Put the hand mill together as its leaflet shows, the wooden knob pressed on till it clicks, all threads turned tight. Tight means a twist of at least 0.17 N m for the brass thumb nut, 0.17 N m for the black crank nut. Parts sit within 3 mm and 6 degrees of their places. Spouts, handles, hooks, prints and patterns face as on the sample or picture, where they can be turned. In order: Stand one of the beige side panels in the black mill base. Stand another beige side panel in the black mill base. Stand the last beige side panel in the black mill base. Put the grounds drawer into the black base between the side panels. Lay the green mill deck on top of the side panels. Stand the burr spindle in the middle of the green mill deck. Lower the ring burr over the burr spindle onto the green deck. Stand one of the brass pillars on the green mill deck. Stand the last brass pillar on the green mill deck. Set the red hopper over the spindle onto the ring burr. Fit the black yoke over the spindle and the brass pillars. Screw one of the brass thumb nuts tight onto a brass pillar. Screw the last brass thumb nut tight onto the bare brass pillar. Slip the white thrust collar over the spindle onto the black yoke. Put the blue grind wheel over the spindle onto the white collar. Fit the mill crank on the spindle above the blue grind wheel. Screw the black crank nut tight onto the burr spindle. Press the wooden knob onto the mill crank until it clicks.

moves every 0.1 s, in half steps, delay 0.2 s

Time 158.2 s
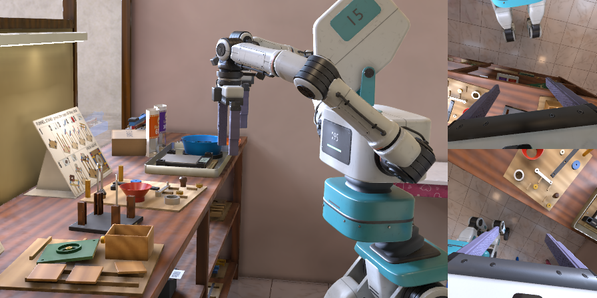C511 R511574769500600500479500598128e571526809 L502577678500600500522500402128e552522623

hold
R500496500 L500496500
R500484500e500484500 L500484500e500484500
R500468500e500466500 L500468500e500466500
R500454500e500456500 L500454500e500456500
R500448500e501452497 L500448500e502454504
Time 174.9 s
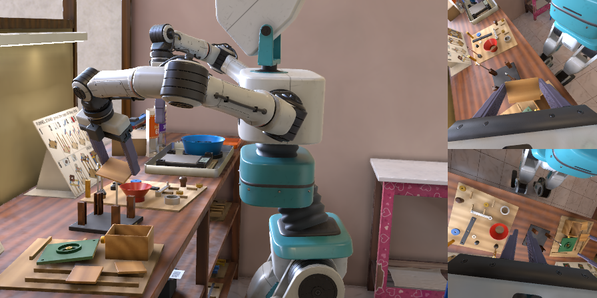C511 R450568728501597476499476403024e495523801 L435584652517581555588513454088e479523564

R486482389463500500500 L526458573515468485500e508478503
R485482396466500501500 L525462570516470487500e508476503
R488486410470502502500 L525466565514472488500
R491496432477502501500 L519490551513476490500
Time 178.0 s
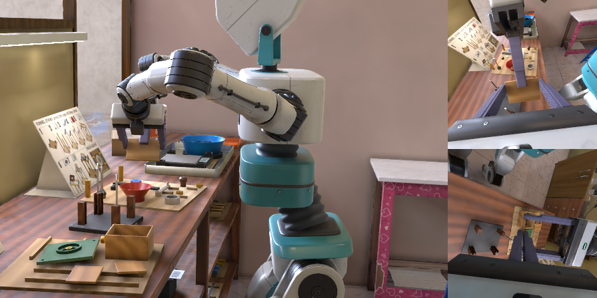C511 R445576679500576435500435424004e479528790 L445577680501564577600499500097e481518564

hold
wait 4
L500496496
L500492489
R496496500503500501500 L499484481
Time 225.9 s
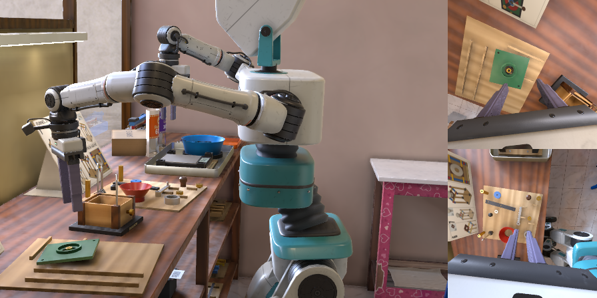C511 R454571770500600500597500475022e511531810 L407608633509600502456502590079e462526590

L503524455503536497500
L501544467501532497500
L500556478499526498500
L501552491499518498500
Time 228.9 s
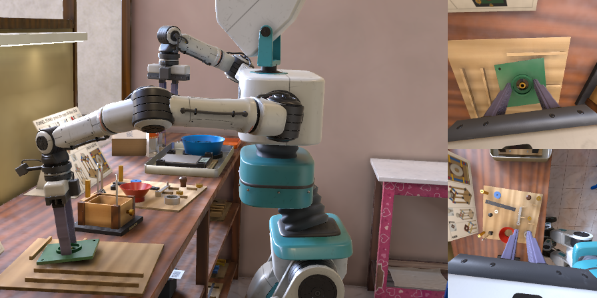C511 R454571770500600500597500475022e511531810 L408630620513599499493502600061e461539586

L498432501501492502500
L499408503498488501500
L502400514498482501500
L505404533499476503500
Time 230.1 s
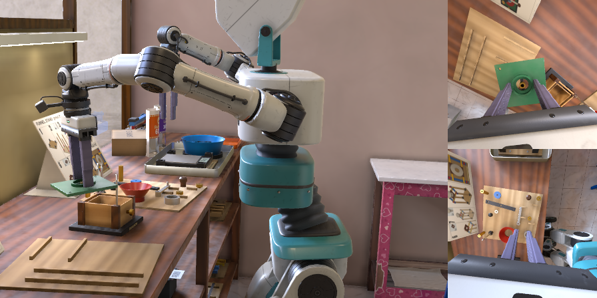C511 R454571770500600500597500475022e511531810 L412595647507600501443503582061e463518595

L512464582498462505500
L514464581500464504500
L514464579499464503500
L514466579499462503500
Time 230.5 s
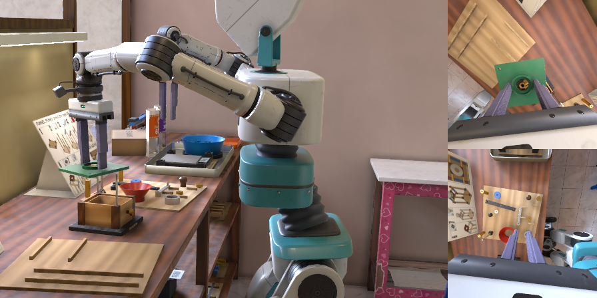C511 R454571770500600500597500475022e511531810 L415587665504600502422502563061e462513606

L513474577499464503500
L513484566497468503500
L509514548499472503500
L503540529499478503500
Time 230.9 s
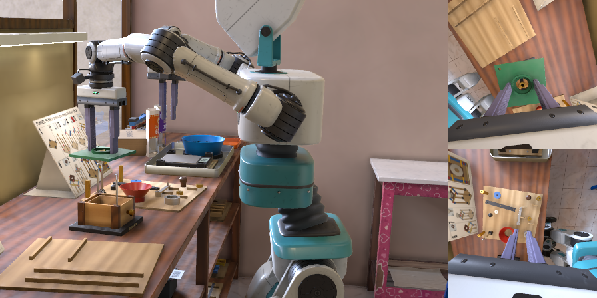C511 R454571770500600500597500475022e511531810 L418581682502600501408501539061e463510620

L501546513500488500500
L502534504500494500500
L502516499
L501504497
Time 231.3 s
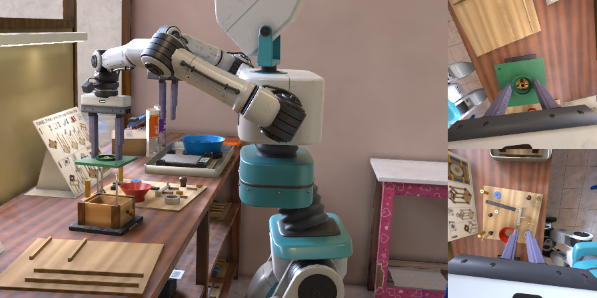C511 R454571770500600500597500475022e511531810 L419589687501600500403500526061e463512627

hold
hold
L500498500
L500502500
L501506502
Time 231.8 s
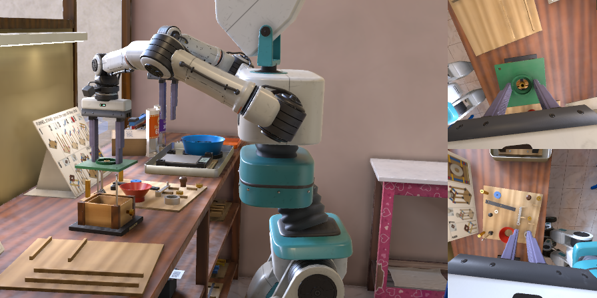C511 R454571770500600500597500475022e511531810 L419590687500600500403500525061e462513627

L501506502
L500506500
L500506500
L500508500
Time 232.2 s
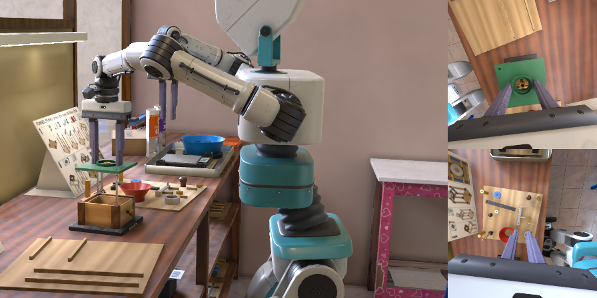C511 R454571770500600500597500475022e511531810 L419592687500600500403500525061e462513627

L500508500
L500508500
L500506500
L500504500
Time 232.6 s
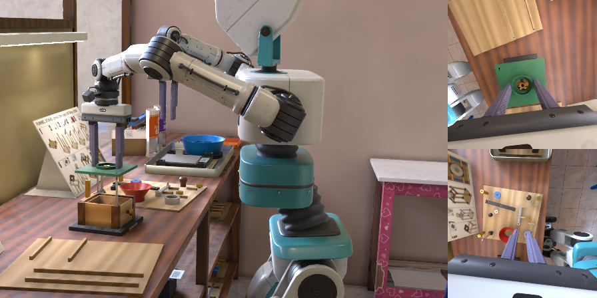C511 R454571770500600500597500475022e511531810 L419594687500600500403500525061e462514627

L500502500
hold
hold
hold
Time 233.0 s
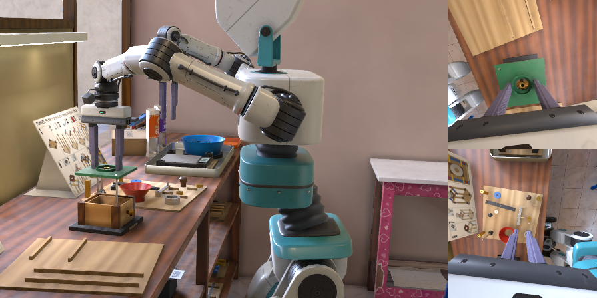C511 R454571770500600500597500475022e511531810 L418595687500600500403500525061e461515627

L500510500
L500526500
L503540501
L501546502
L500548500e494518507
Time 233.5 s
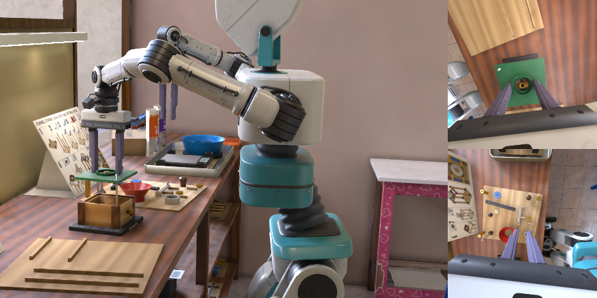C511 R454571770500600500597500475022e511531810 L419599687500600500403500525061e461516627

L500546500e494516507
L502538499e495514504
L500528500
L500520500
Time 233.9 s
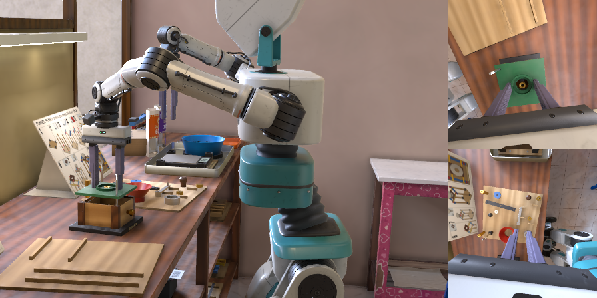C511 R454571770500600500597500475022e511531810 L419610687501600500403501525061e459520628

L500514500500500500514
L501506502
L501500502
hold
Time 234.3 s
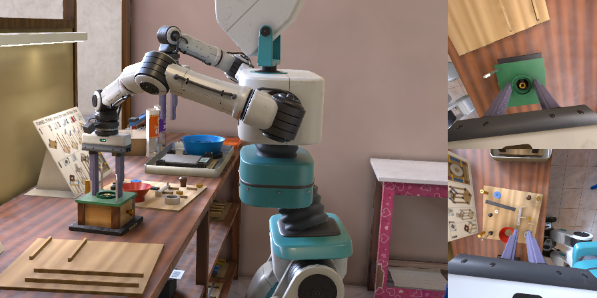C511 R454571770500600500597500475022e511531810 L419615687500600500403500525061e459523629

hold
hold
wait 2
R488504496500500500503 L499484498
R470512491 L499464498
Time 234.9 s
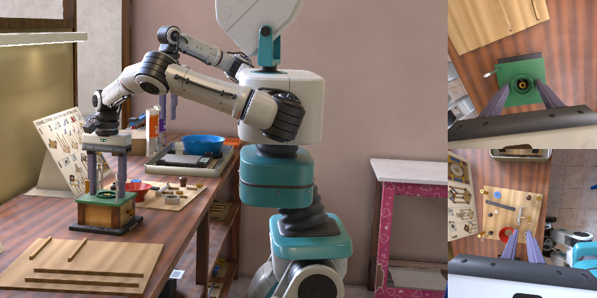C511 R454571770500600500597500475022e511531810 L419615688500600500403500525075e459523629

R450520484500502500500 L500440500
R432526478 L501420497
R419532473500502500500 L503408486
R411534470500502500500 L510412468
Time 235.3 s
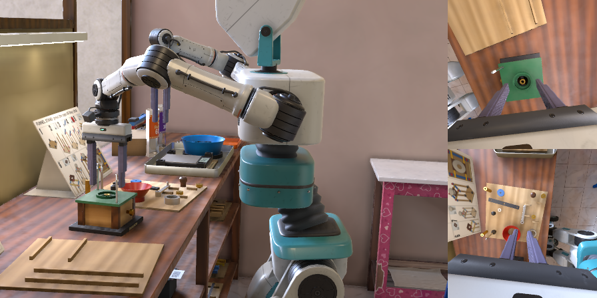C511 R446574768500600500596500474025e507530808 L419605688500600500403500525075e460519628

R410534471501502502500e432486457 L519430442
R410534471 L525450420
R408534471499502503500 L529464408
R410536471499504503500 L531472404
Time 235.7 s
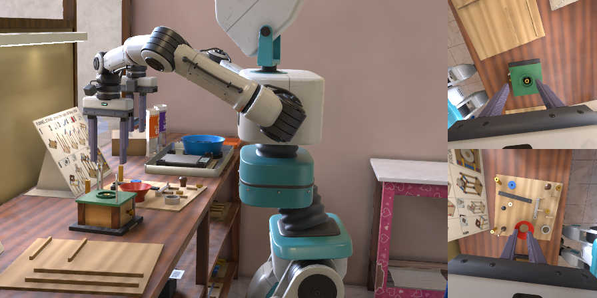C511 R427582761501600500596499472025e492527800 L422588678500600500403500525075e464509620

R417542474 L531476403
R428548478501502502500 L532476400
R448558485 L532476400
R470562491 L531476403
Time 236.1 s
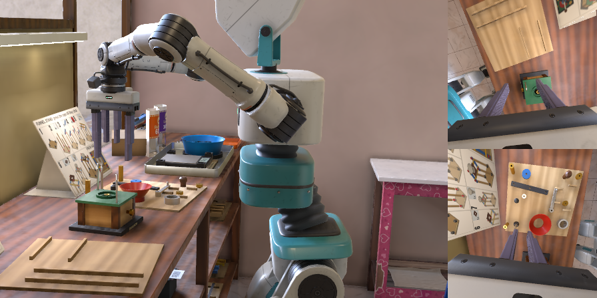C511 R410589756501600499596499471025e477529788 L428582660500600501403499525075e470502599

R488550496 L531474403e553494424
R497534499 L533474402
R500516500 L533474402
L530476401
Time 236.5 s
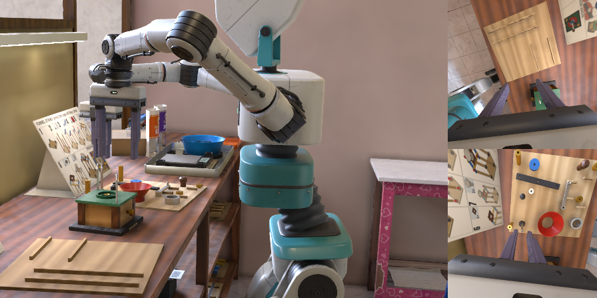C511 R402602753501600500595499470025e471534782 L435576636500600501403500525075e481500580

L530476401
L531476403
R500500500500502500500 L531476403e551542440
L531474403e550546444
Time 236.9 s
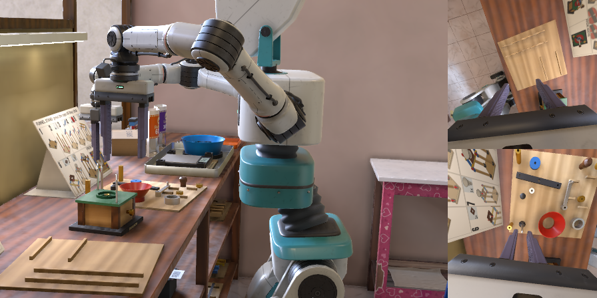C511 R402604753500600500595500470025e472535783 L442570614500600501403500525075e494504563

L527476404
L526482413
L522502432497498499500
L513524453
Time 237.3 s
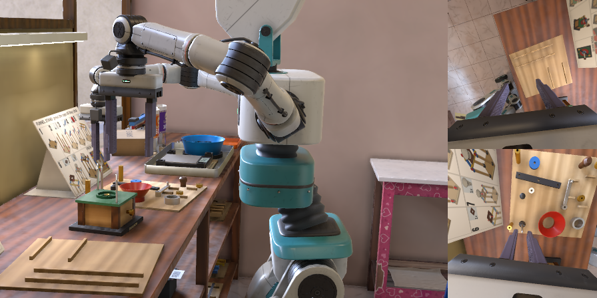C511 R402604753500600500595500469025e471535783 L449565594500600501403500525075e507513550

L504534474
L501532491497500499500
L500518500
L500504500
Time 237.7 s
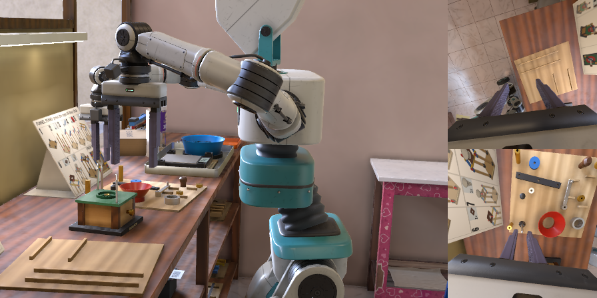C511 R402604753500600500595500469025e472535783 L452570585500600501403500525075e512521545

hold
hold
R500512500
R500524500
R501538502
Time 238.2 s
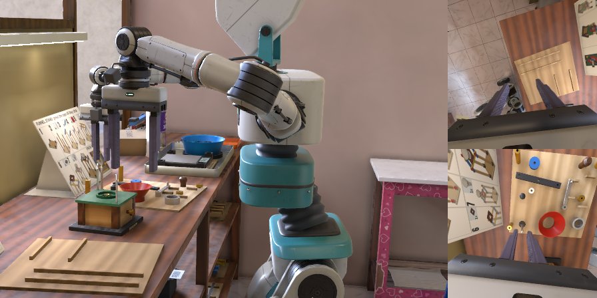C511 R402604753500600500595500469025e472535783 L452571585500600500403500525075e512522545

R500544500501498502500
R500542500
R500534500
R500526500
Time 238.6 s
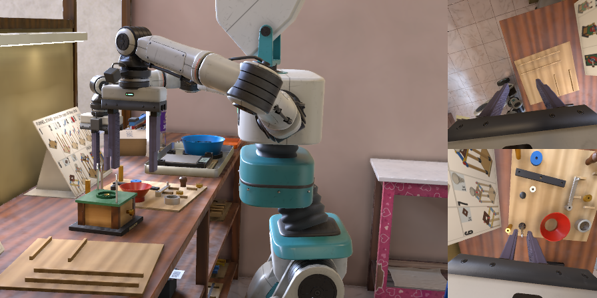C511 R403612753500600500595500470025e471538783 L452571585500600500403500525075e512522545

R500520500
hold
R500504500
hold
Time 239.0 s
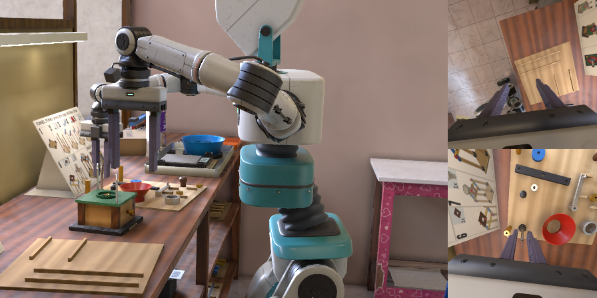C511 R403617753500600500595500470025e471541783 L452571585500600500403500525075e512522545

R500500500500500500475
hold
hold
hold
hold
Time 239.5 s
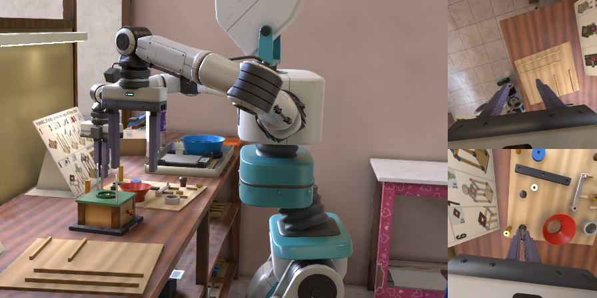C511 R402618754500600500595500470007e471541783 L452571585500600500403500525075e512522545

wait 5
R500484500
R499464498
R499438498
R500416500e503460497
R501402497e504454494
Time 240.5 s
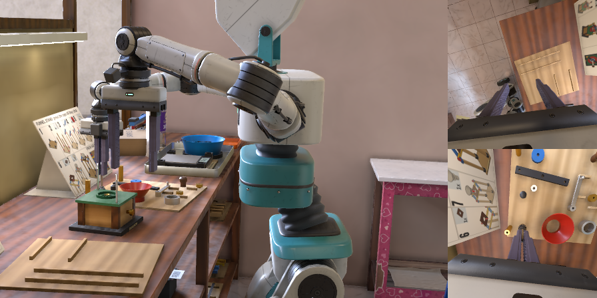C511 R402614754500600500595500470006e471539783 L452571585500600500403500525075e512522545

R502398490e502454488
R507404471
R513416449
R518440425502498499500
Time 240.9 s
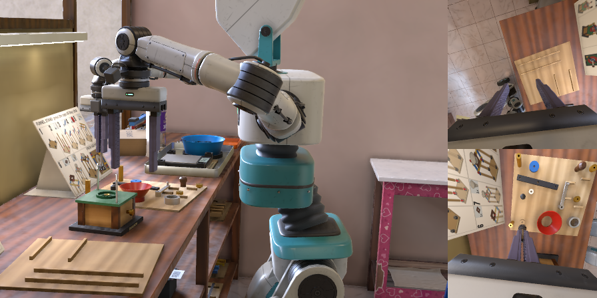C511 R403594753499600500595501470006e472530782 L452571585500600500403500525075e512522545

R520460409500496500500
R524474401
R525480400499498498500
R525482399
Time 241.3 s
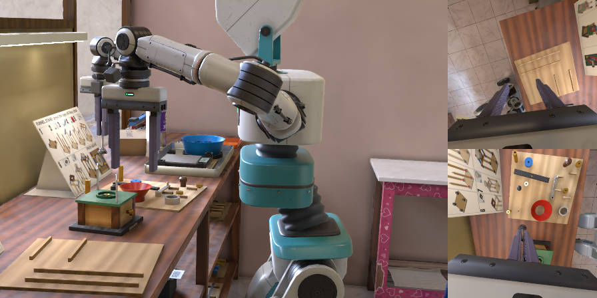C511 R406580737499600501596501472006e470523776 L452571585500600500403500525075e512522545

R523482399498498501500e483478449
R525482399
R525484400498498501500
R523496404
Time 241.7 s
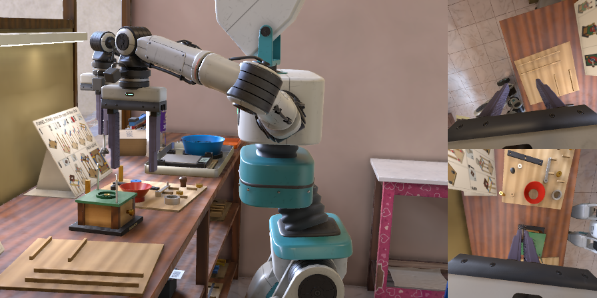C511 R412576715500600501596500473006e466519766 L452571585500600500403500525075e512522545

R521514411500498500500
R516538430
R511556454499498498500
R506568478497498499500
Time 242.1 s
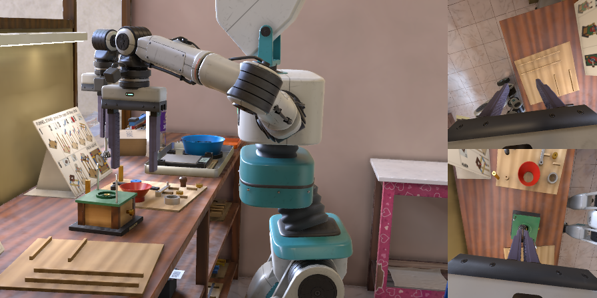C511 R417575694499600501597501474006e463518753 L452571585500600500403500525075e512522545

R502570490
R501556497
R500538500
R500518500
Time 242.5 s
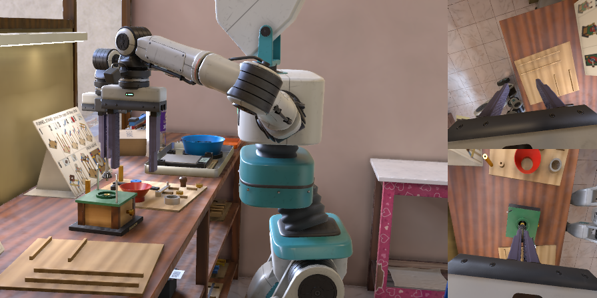C511 R419589688500600500597500475006e460524751 L452571585500600500403500525075e512522545

R498506501
hold
hold
hold
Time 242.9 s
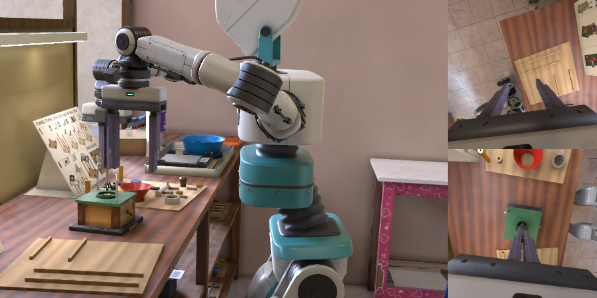C511 R419594688500600500597500475006e459526751 L452571585500600500403500525075e512522545

R500502500
R500506500
R500508500
R500510500
R500510500
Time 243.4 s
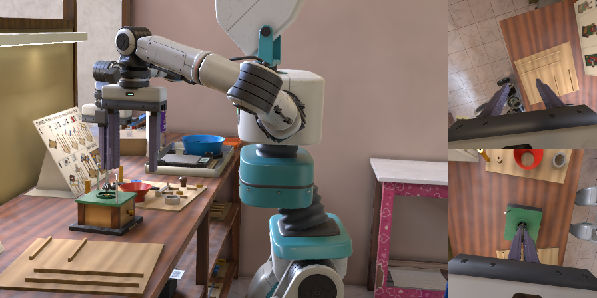C511 R419595688500600500597500475006e459527751 L452571585500600500403500525075e512522545

R501510502
R501508502
R500508500
R500508500
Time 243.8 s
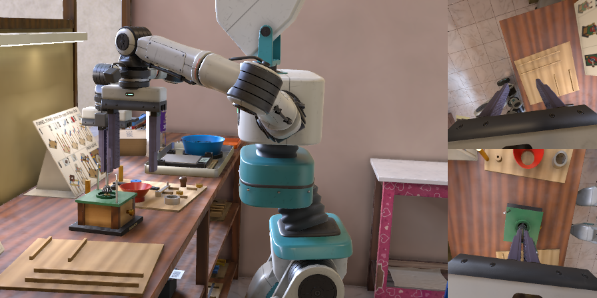C511 R419598688500600500597500475006e459528751 L452571585500600500403500525075e512522545

R500508500
hold
hold
hold
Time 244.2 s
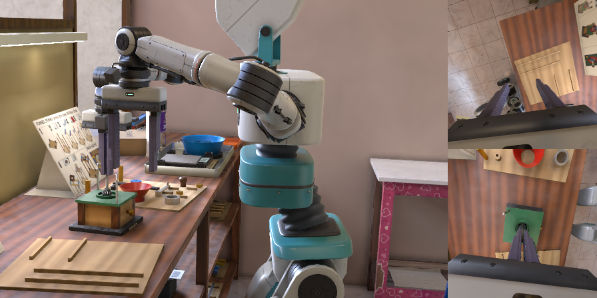C511 R419599688500600500597500475006e459529751 L452571585500600500403500525075e512522545

R500500500502500499515
hold
hold
hold
hold
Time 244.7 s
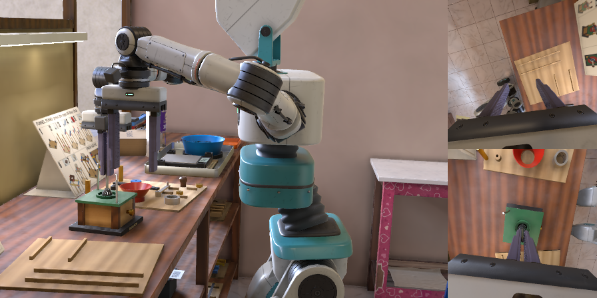C511 R419599688500600500597500475019e459529751 L452571585500600500403500525075e512522545

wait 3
R502484499
R502466499
R500442500e509464496
R500430500500500500540e511460495
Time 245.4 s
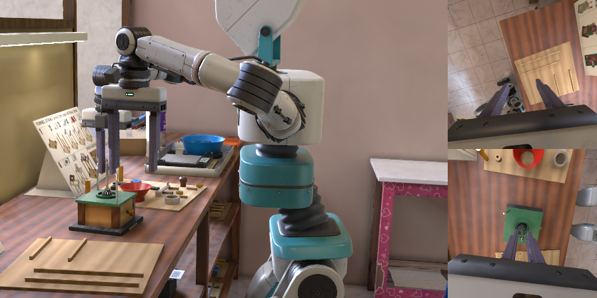C511 R419597688500600500597500475021e459528751 L452571585500600500403500525075e512522545

R503432503500500500540
R508450510500500500540
R517478525500500500540
R528506540500500500540
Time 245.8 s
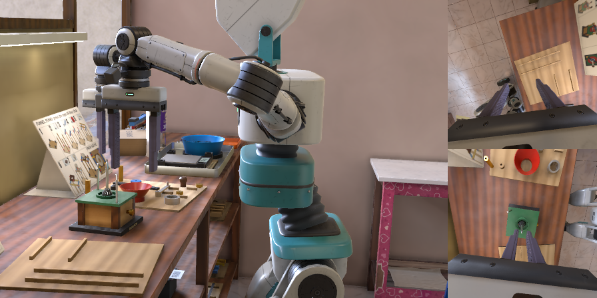C511 R419583688500600500597500475021e461521750 L452571585500600500403500525075e512522545

R542528558500502500525
R551538570
R556542576
R556542576499502498500
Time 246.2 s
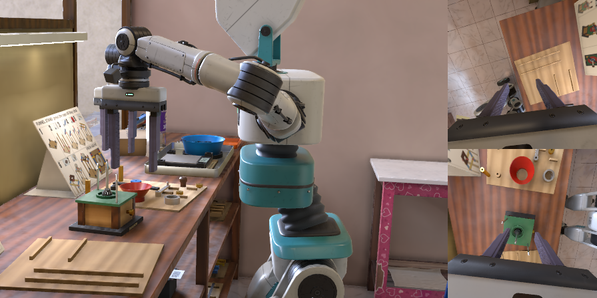C511 R426585698499600500597501474068e464520761 L452571585500600500403500525075e512522545

R557542578501504497500
R557542578
R556542576
R556542576500502500500e563522573
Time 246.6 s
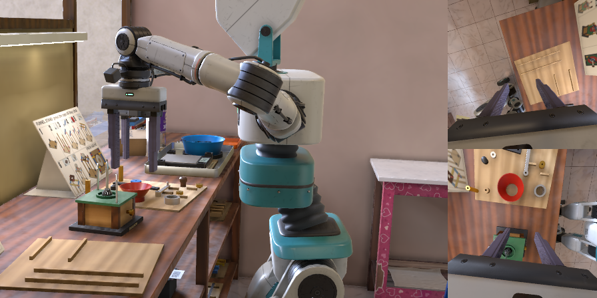C511 R439595715499600500596501473068e472525780 L452571585500600500403500525075e512522545

R556542576e567522567
R556542576501502497500
R552548572501502497500
R546556563 L500502500
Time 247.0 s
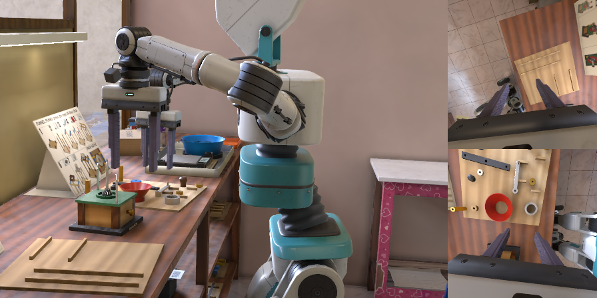C511 R451604732499600500596501472068e486530796 L452571585500600500403500525075e512522545

R533562543500502500500
R519564525
R507552512
R502536504
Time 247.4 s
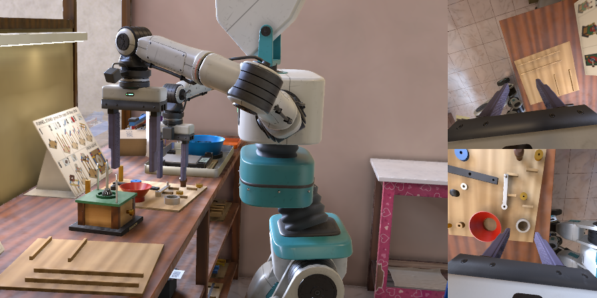C511 R460617744499600499595501470068e500538807 L452571585500600500403500525075e512522545

R500518500
hold
hold
hold
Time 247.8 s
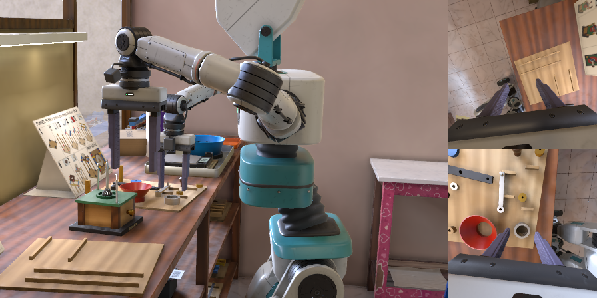C511 R460623745500600500595500470068e500541807 L452571585500600500403500525075e512522545

R497510499
R497524499
R498532501
R500532500
R500526500e491500493
